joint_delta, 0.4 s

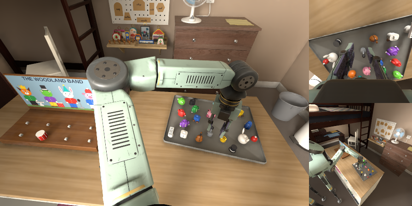R joints -30 107 88 112 73 86 -59, 630 -206 883, 0 0 -100, 38 93 0, 36. Torso joints 619. Base. Head 5 42. Camera 239 7 1355, 74 6 -67, 9 -100 0

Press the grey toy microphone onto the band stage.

R523492516429508508549502 B500500500 E500500
